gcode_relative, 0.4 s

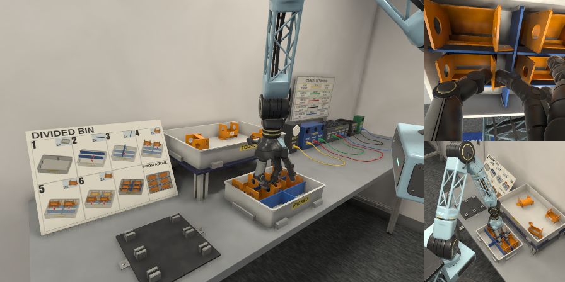R 493 -29 81, -3 -9 -100, -29 -95 9, 3, tips 0 -16 175, 30 94 176, 0 11 178, -30 99 175. Camera 232 717 454, 54 -79 -28, -82 -58 4

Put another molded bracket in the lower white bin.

G91 G1 X0.4 Y0.0 Z22.3 A0.0 B0.0 C0.0 S37.5
M100 (thumb) 0.0 -13.8 -0.2
M100 (index) 0.0 24.5 -14.8
M100 (middle) 0.0 14.4 -0.4
M100 (ring) 0.0 22.4 -14.9
